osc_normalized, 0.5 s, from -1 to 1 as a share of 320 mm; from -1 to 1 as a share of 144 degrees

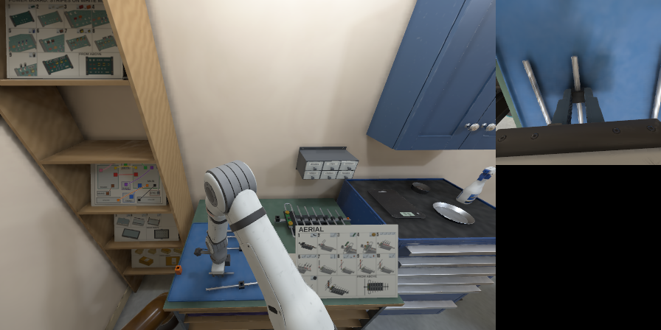R 412 260 821, 0 0 -100, 100 -1 0, 17. Base. Camera 14 148 1619, 86 -2 -51, -2 -100 0

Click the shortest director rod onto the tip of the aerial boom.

[0.026, -0.031, 0.170, 0.000, 0.000, -0.010, 1.00, 0.000, 0.000, 0.000]
